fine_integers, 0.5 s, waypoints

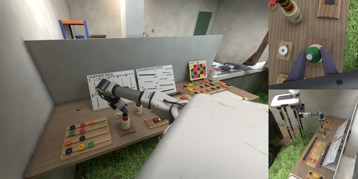R 597 -427 949, -9 -46 -88, -98 18 0, 31. Base. Head -51 30. Camera 227 -70 1391, 55 -67 -50, -77 -63 0
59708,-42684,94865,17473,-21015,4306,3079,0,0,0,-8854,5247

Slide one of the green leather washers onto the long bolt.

59733,-42708,92397,17489,-21020,4316,4379,5,-17,-1,-8849,5248
